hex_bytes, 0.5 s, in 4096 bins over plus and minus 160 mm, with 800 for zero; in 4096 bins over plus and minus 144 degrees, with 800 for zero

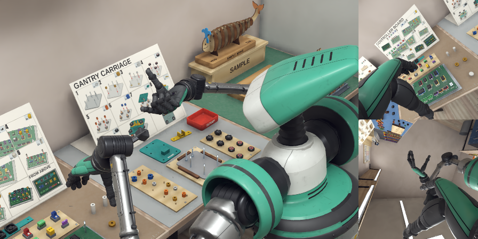R -100 816 1445, -61 -70 -37, -11 53 -84, 72, tips 15 -12 123, 15 106 124, 6 44 74, -10 40 66, -21 39 59. L -216 949 1169, 0 100 0, 73 0 -68, 96, tips 15 12 123, 21 -106 124, 4 -106 125, -13 -107 122, -28 -104 102. Base. Camera 2065, -1 53 85, 100 1 0

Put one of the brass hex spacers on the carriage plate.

C694946CB9C0A80ACF40D800800800800800800800800800800800800800800800800800800800800800000800800800800800800800800800800800800800800800800800800
